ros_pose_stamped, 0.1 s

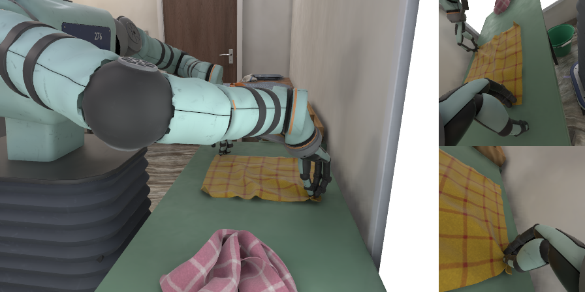R 575 -43 16, 0 0 -100, 72 70 0, 0, tips 13 37 103, 17 47 105, 4 43 103. L 344 222 18, -13 16 -98, -62 75 21, 36, tips 13 -15 105, 18 -64 105, 3 -64 105. Base. Camera 489 -668 297, -15 95 -29, 99 15 -1
right_pose: {position: {x: 0.5753, y: -0.0432, z: 0.0159}, orientation: {x: 0.389, y: 0.921, z: -0.001, w: 0.000}}
right_gripper: {position: 0.0000}
right_thumb: {thumb_x: 0.0127, thumb_y: 0.0373, thumb_z: 0.1027}
right_index: {index_x: 0.0173, index_y: 0.0472, index_z: 0.1051}
right_middle: {middle_x: 0.0037, middle_y: 0.0430, middle_z: 0.1033}
left_pose: {position: {x: 0.3437, y: 0.2223, z: 0.0184}, orientation: {x: 0.337, y: -0.936, z: -0.098, w: 0.033}}
left_gripper: {position: 0.0363}
left_thumb: {thumb_x: 0.0129, thumb_y: -0.0149, thumb_z: 0.1049}
left_index: {index_x: 0.0178, index_y: -0.0638, index_z: 0.1053}
left_middle: {middle_x: 0.0032, middle_y: -0.0638, middle_z: 0.1052}
base: {forward: 0.0000, left: 0.0000, turn_left: 0.000}

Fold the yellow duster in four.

right_pose: {position: {x: 0.5756, y: -0.0436, z: 0.0147}, orientation: {x: 0.389, y: 0.921, z: 0.000, w: 0.000}}
right_thumb: {thumb_x: 0.0137, thumb_y: 0.0433, thumb_z: 0.1007}
right_index: {index_x: 0.0173, index_y: 0.0397, index_z: 0.1026}
right_middle: {middle_x: 0.0037, middle_y: 0.0439, middle_z: 0.1038}
left_pose: {position: {x: 0.3438, y: 0.2223, z: 0.0183}, orientation: {x: 0.337, y: -0.936, z: -0.098, w: 0.033}}
left_gripper: {position: 0.0364}
left_thumb: {thumb_x: 0.0125, thumb_y: -0.0144, thumb_z: 0.1050}
left_index: {index_x: 0.0178, index_y: -0.0641, index_z: 0.1053}
left_middle: {middle_x: 0.0033, middle_y: -0.0640, middle_z: 0.1052}
base: {forward: 0.0000, left: -0.0001, turn_left: 0.000}
